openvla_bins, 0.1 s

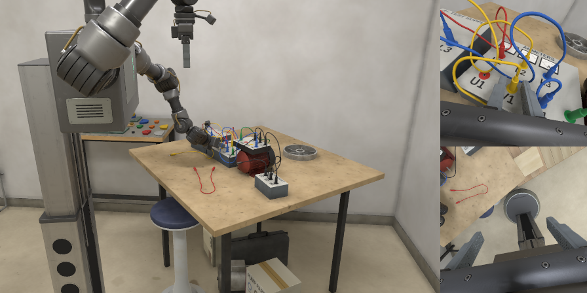R -111 -279 1159, 0 94 34, 10 33 -94, 110. L 2 -8 1890, 59 22 78, 74 22 -63, 26. Base. Camera 709, 0 -94 -34

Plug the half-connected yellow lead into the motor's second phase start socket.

128 128 128 128 128 128 255 122 121 119 128 128 128 61 128 128 128
